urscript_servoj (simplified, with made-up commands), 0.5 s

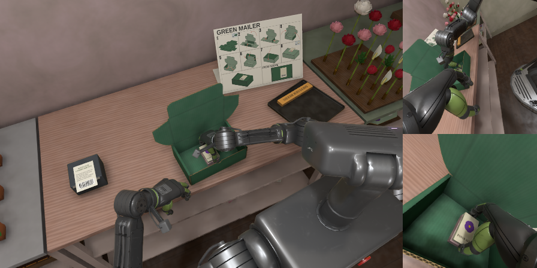R joints 59 10 -74 93 24 -91 72, 509 36 858, 0 -2 -100, 100 0 0, 75, tips 15 2 124, 24 93 126, 6 93 125, -10 42 56, -22 41 51. L joints 6 56 9 129 95 -89 -30, 324 250 959, 1 -8 -100, -34 94 -7, 50, tips 15 -14 124, 24 -79 125, 7 -79 125, -10 -41 66, -21 -39 59. Torso joints 407. Base. Camera -51 309 1806, 55 -24 -80, -47 -88 -6
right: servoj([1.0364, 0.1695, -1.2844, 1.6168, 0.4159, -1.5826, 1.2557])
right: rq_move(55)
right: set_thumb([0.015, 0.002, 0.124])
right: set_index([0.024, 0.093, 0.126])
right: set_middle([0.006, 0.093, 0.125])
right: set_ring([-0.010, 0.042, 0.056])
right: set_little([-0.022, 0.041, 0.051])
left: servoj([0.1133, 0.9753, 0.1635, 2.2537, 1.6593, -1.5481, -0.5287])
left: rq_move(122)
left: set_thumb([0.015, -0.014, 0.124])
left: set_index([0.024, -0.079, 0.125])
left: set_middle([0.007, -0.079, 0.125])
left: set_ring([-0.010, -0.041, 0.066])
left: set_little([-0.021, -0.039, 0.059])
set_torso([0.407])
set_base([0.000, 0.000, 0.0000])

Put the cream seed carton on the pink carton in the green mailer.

right: servoj([1.0376, 0.1679, -1.2834, 1.6161, 0.4165, -1.5851, 1.2545])
right: rq_move(30)
right: set_thumb([0.015, -0.003, 0.124])
right: set_index([0.024, 0.096, 0.126])
right: set_middle([0.006, 0.097, 0.125])
right: set_little([-0.021, 0.041, 0.052])
left: servoj([0.1122, 0.9753, 0.1652, 2.2551, 1.6597, -1.5480, -0.5281])
left: set_index([0.023, -0.079, 0.125])
left: set_little([-0.022, -0.039, 0.059])
set_base([0.000, 0.000, -0.0001])
